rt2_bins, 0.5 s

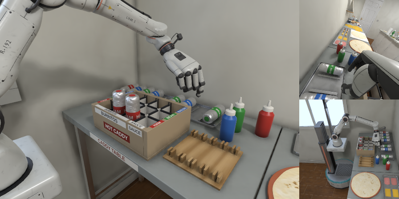R 735 -186 1029, 29 -6 -95, -21 -98 -1, 32, tips 21 29 177, 21 104 178, 9 61 105, -14 57 94, -30 56 84. Base. Camera 96 -541 1263, 67 64 -36, 69 -73 -1

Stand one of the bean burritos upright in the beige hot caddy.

0 205 85 93 129 133 162 196 128 128 128 128 128 128 128 128 128 128 128 128 128 128 128 128 128 128
